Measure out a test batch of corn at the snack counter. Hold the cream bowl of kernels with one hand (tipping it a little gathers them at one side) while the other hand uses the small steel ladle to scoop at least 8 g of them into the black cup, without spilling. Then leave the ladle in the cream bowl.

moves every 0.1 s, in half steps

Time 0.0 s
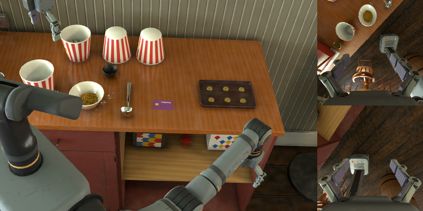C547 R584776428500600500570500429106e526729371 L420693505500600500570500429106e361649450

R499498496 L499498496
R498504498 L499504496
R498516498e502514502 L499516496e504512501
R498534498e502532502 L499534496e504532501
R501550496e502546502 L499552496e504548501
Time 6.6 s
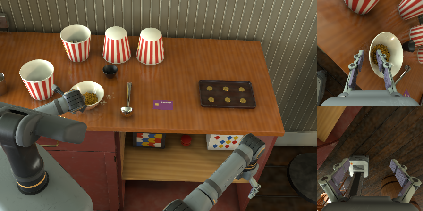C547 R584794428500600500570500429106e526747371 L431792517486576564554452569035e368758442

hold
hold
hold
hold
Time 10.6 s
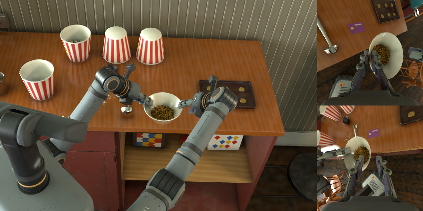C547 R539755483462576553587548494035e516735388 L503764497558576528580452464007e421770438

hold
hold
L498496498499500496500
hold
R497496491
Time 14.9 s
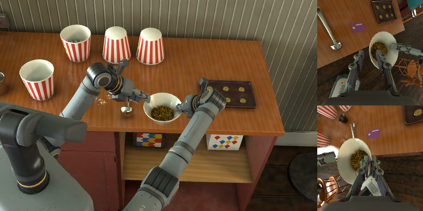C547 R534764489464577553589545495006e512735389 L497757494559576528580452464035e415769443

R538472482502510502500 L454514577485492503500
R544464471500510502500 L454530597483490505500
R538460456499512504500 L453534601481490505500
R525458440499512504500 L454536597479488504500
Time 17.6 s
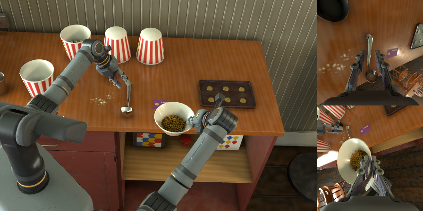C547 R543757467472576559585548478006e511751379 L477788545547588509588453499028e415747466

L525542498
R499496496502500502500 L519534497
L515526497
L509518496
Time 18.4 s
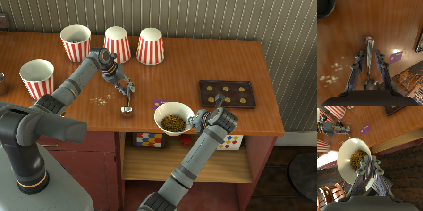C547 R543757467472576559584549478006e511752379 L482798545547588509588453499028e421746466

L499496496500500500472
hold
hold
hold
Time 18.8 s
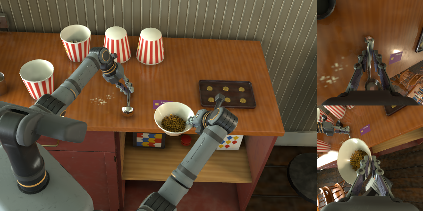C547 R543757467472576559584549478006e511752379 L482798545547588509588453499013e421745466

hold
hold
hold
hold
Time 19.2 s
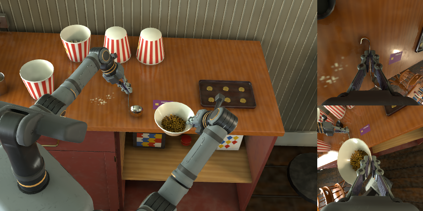C547 R543757467472576559584549478006e511752379 L482797545547588509588453499003e421745466

L499494494
L499480494
L499464496
L499442496
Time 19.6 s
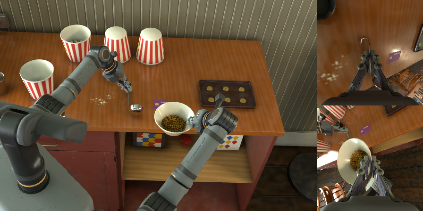C547 R543757467472576559584549478006e511752379 L482795545547588509588453499003e420746466

L499426496
L499412496
L499408496
L499432496
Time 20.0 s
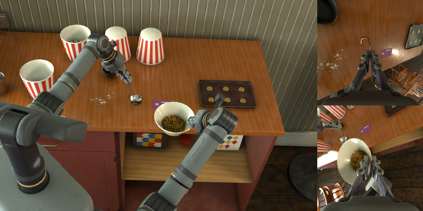C547 R543757467472576559584549478006e511752379 L482780545547588509588453499003e419744467

hold
hold
hold
L502488486513508498500
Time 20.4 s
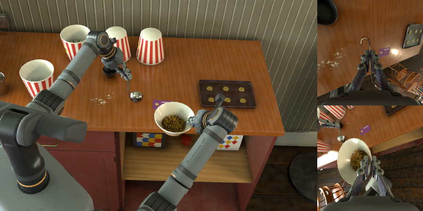C547 R543757467472576559584549478006e511752379 L482777545547588509588453499003e419742468

L503478474523514496500
L505468462534522494500
L506464458538524491500
L510462457542528491500
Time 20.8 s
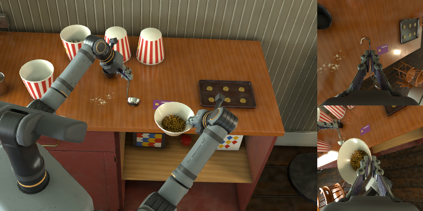C547 R543757467472576559584549478006e511752379 L483772540551583522585453478003e412750464

L512462453545530490500
L515460452548532490500
L516456446548532490500
L517452442551534489500
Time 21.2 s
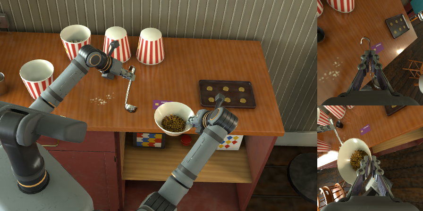C547 R543757467472576559584549478006e511752379 L485767533560573533577459452003e400757459

L519452438553536489500
L522452435557536490500
L522450433557536490500
L525448429557536488500
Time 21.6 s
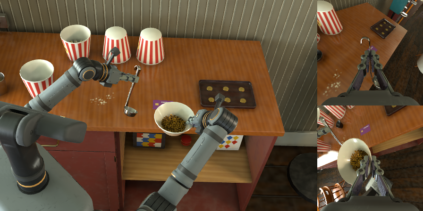C547 R543757467472576559584549478006e511752379 L490757520573554542560479423003e388759454

R501496494 L528448426557538488500
R502498490 L528450422557538490500
R503500484502502500500 L529450420557538490500
R503506474504502501500 L531450416561538489500
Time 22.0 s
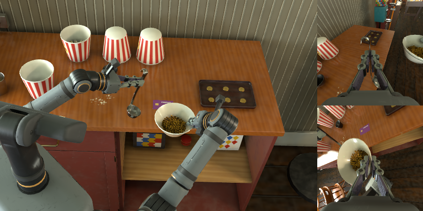C547 R543757466472576559584549478006e511752378 L494750509584536540542503409003e380759449

R506512467506502499500 L532450414563540487500
R508522457506500499500 L532452410561540487500
R509528453506502499500 L532454410559538488500
R509534449506502499500 L535458409559536490500
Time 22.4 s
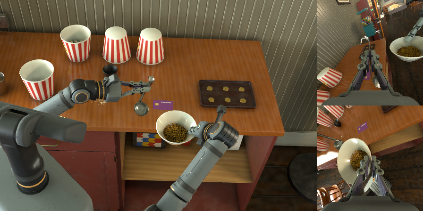C547 R544762459474574563585548478006e510758373 L501741492595514527519540411003e378763444

R511536449506502499500 L535462409559536490500
R511536453508500499500 L535464407557538490500
R509534459506502499500 L533466406557538490500
R505528470506502499500 L533470406557538490500
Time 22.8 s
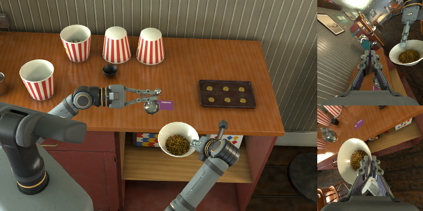C547 R546769451476571566585548479006e509765363 L508735476600502508505569428003e386770436

R503516484506502499500 L531474408557538490500
R500500502506502499500 L531476410555536490500
R497484518506502499500 L530478412552536491500
R492466535506500499500 L527482416548532492500
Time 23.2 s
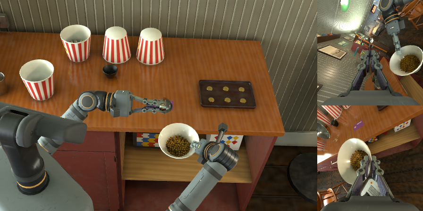C547 R547769453478570568586547480006e508767362 L513731460599496487497589455003e399776428

R489454549506500499500 L525484419544530494500
R485442560506502499500 L522488425540526493500
R485438562506502499500 L521490431536524494500
R486452544 L513494452523518496500
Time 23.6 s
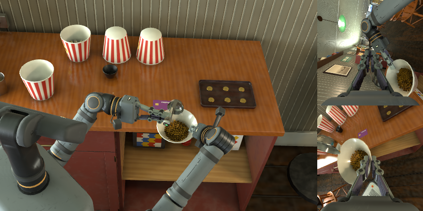C547 R545760464479568570586546480006e507761371 L518729448596497472497598478003e413778420

hold
hold
hold
R499496496
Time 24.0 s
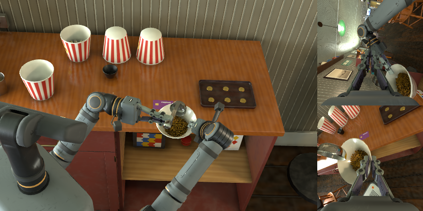C547 R544759465480568571586546481006e506760373 L518729446595498469496598480003e416778418

hold
hold
R498496498 L498498498
L498500498502500500500
hold
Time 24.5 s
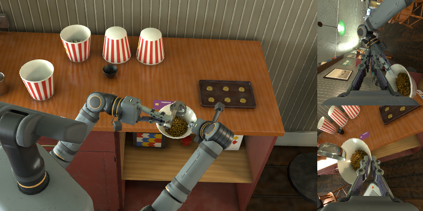C547 R544759465479568571586546481006e506760373 L518729446595498469496598480003e416778418

R498494498
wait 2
R498496498
R498496498502500502500 L496514497507500493500
R498498498 L497544495521498484500
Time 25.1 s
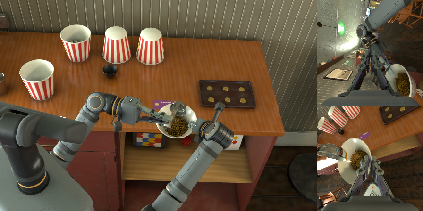C547 R544759465479568571586546481006e507760373 L518729446595498469496598481003e415778418

R498498498501500504500 L495572495534498480500
L495582495538500480500
R499496496500500502500 L497576495535500488500
L498566498528500491500
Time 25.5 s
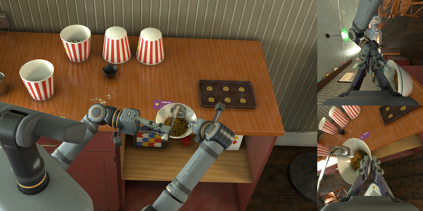C547 R544759465478567571586548481006e507760373 L517742446595493468507600500003e410780412

R498496498 L498556498521500496500
R498494498500500502500 L499546496513500496500
L497538493506500499500
R498494498495500503500 L497530491502500500500
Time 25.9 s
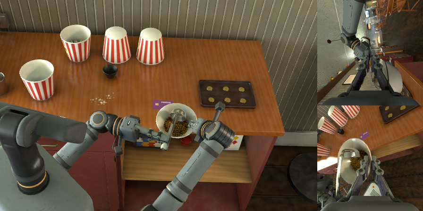C547 R544759465479568570586547480006e507759373 L518752446594494468511599512003e408780409

R498496500487500506500 L497514491489500504500
R499494504476500510500 L497494493472500509500
R501494506467500512500 L497474495457500513500
R501494506465500514500 L497460495455500514500
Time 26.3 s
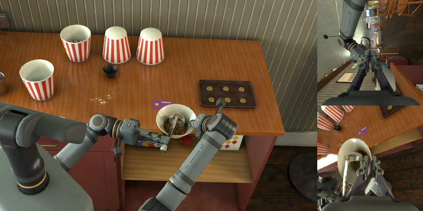C547 R544759466475576560584548474006e510753378 L517753445595494469506600498003e407780408

R501494504465500512500 L498454498455500514500
R500494502467500512500 L500452500457500513500
R502494502467502512500 L501450504455500512500
R501496504465502512500 L502446511453500514500
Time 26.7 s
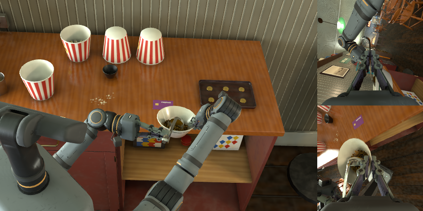C547 R545759468469586542581547464006e516741384 L517746445595493470498596471003e409780409

R501496504467502512500 L503444515452500516500
R500496502470500511500 L505448519453500514500
R500494500478500508500 L506454521455500512500
L508460526459500511500
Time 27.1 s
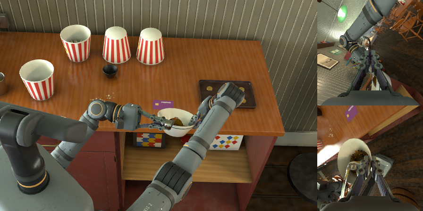C547 R545760469464590524578543455006e521725389 L519737449596494472489583445003e412779415

R499494496495502503500 L509464530459500511500
L510468534459500511500
R497496495502502502500 L510470534461500511500
R497494495506500499500 L509474530468500510500
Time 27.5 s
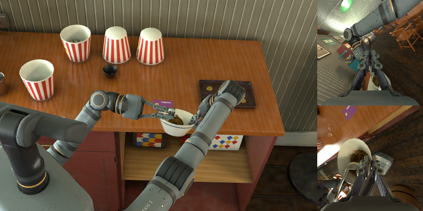C547 R545759469463590522577543453006e521722389 L521731455596494473483565426003e414777424

R497494493511500498500 L506478521474500508500
R496494491515500497500 L504480513481498505500
R496494489523500496500 L501484508485498503500
R496496489530500493500 L501486504
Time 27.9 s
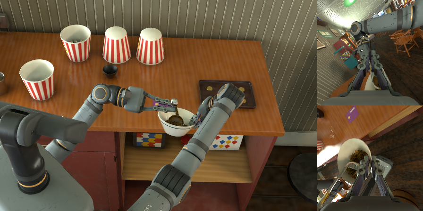C547 R545759469466589530578545457006e519731387 L522728459597495474481554418003e415775429

R496496489532500492500 L500490502494500501500
R494496489534500490500 L500488500
R494496489532500492500 L500484500
R494496489530500493500 L500478500
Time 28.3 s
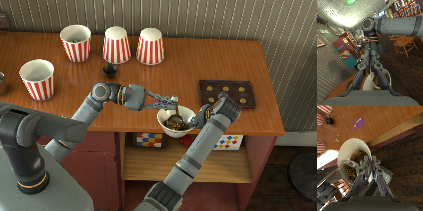C547 R545759467472583548581547466006e514746382 L522726460597495474481552417003e416775430

R496496491523500494500 L503472509498500502500
R497496493519500495500 L505464519491500503500
R499496496513500498500 L513452541479500506500
L519440564461498511500
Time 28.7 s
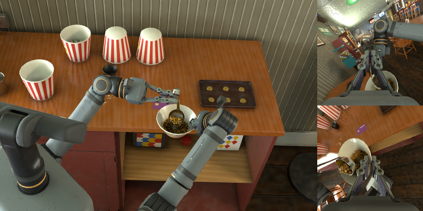C547 R544759466475578558583548472006e511752379 L523721463597495474480549415003e419772436

L518446566457498513500
L511464543472498509500
R497496495
L498494498498498500500
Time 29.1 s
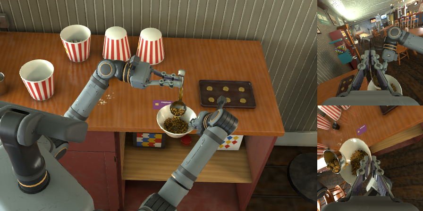C547 R545759467475577559583548472006e511752378 L526714473597497475477528407003e423766445

hold
R499496496
hold
hold
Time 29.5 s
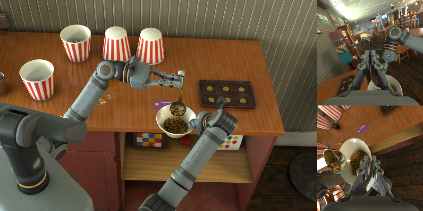C547 R544759466475577559583548472006e511752378 L526713473597496476478528406003e423766444

hold
hold
hold
L499496496
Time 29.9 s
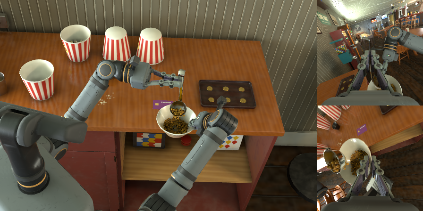C547 R544759466475577559583548472006e511752378 L526714473597496476478528406003e423766444

hold
hold
hold
hold
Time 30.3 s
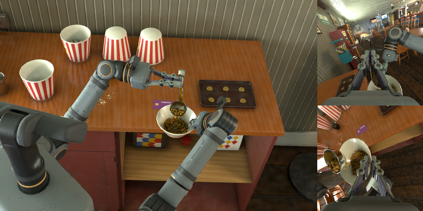C547 R544759466475577559583548472006e511752378 L526713473597496476478528406003e423766444

hold
hold
hold
hold
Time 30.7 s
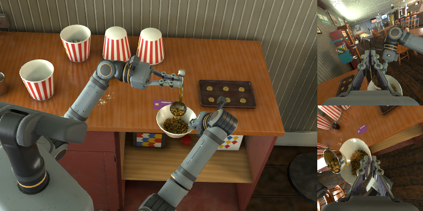C547 R544759466475577559583548472006e511752378 L526713473597496476478528406003e423766444

hold
hold
hold
hold
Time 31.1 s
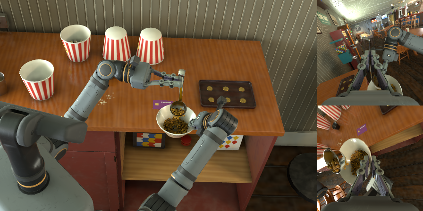C547 R544759466475577559583548472006e511752378 L526713473597496476478528406003e423766444

hold
hold
hold
hold
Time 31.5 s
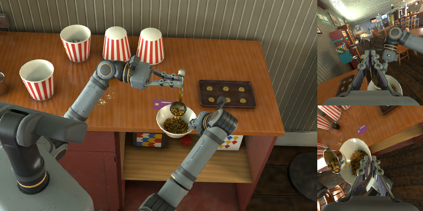C547 R544759466475577559583548472006e511752378 L526713473597496476478528406003e423766444

hold
hold
hold
hold
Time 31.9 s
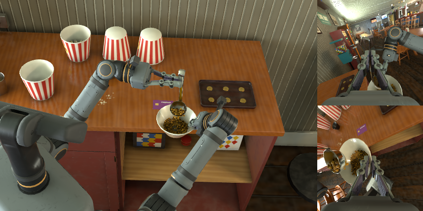C547 R544759466475577559583548472006e511752378 L526713473597496476478528406003e423766444

hold
hold
hold
hold
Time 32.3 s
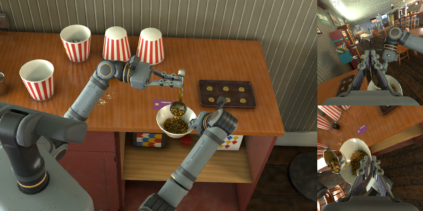C547 R544759466475577559583548472006e511752378 L526713473597496476478528406003e423766444

hold
hold
hold
hold
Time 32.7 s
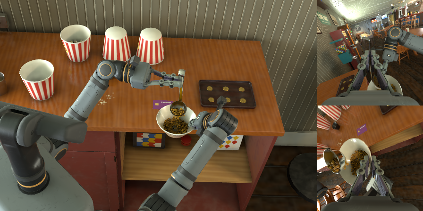C547 R544759466475577559583548472006e511752378 L526713473597496476478528406003e423766444

hold
hold
hold
hold
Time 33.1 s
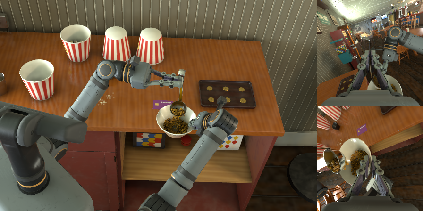C547 R544759466475577559583548472006e511752378 L526713473597496476478528406003e423766444

hold
hold
hold
hold
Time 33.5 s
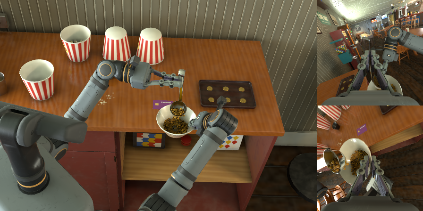C547 R544759466475577559583548472006e511752378 L526713473597496476478528406003e423766444

hold
hold
hold
hold
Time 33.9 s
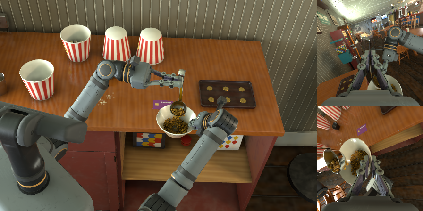C547 R544759466475577559583548472006e511752378 L526713473597496476478528406003e423766444

hold
hold
hold
hold
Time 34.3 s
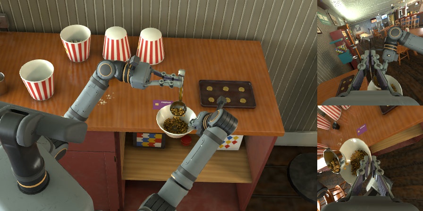C547 R544759466475577559583548472006e511752378 L526713473597496476478528406003e423766444

L503502509487502504500
L508508522474502508500
L512512535463502512500
L513514539459500513500
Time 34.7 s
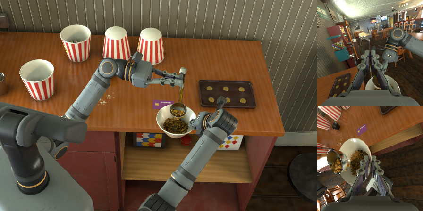C547 R544759466475577559583548472006e511752378 L527715476597497475476514404003e424765446

L513518541457498513500
L511520539457498513500
L512524537457498515500
L510526536457500515500
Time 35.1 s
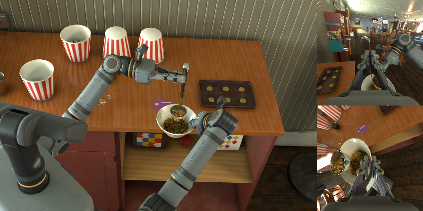C547 R544759466475577559583548472006e511752378 L530718483597498476476490404003e425763449

L510530534457500515500
L509530530459500513500
L507520518472498509500
hold
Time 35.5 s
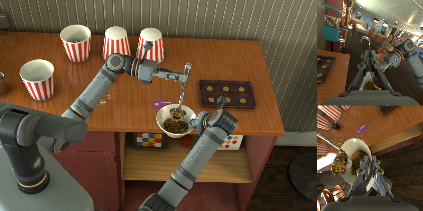C547 R544759466475577559583548472006e511752378 L532725490597500476478461411003e426761451

L498498498
hold
hold
hold
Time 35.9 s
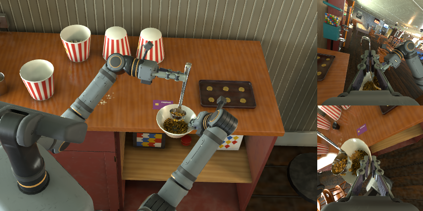C547 R544759466475577559583548472006e511752378 L532725491597500477479460411003e426761450

hold
hold
hold
hold
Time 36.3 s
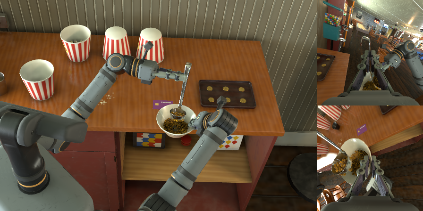C547 R544759466475577559583548472006e511752378 L532725491597500477479460411003e426761450

hold
hold
hold
hold
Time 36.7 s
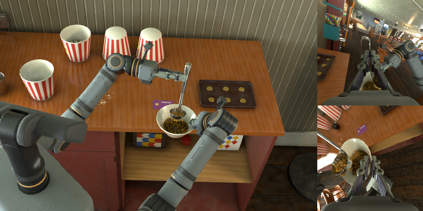C547 R544759466475577559583548472006e511752378 L532725491597500477479460411003e426761450

hold
hold
hold
hold
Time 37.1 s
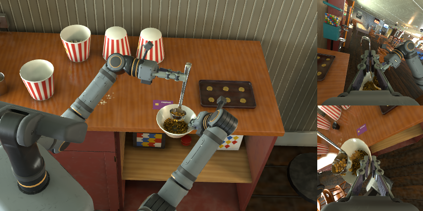C547 R544759466475577559583548472006e511752378 L532725491597500477479460411003e426761450

hold
hold
hold
hold
